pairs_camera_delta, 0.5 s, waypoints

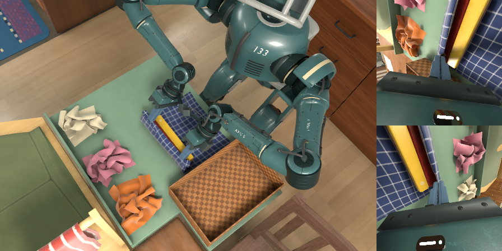R -125 -29 1274, -53 66 52, -59 15 -79, 2. L -14 100 1219, -53 66 54, 59 -17 79, 2. Base. Camera 1212, 4 -42 -91

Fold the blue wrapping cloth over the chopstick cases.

R: position x=+7 y=-3 z=+8 rotation rx=-4.6 ry=-6.1 rz=+2.6 grip=-2 | L: position x=+8 y=-3 z=+9 rotation rx=-5.1 ry=-5.9 rz=+2.5 grip=-2
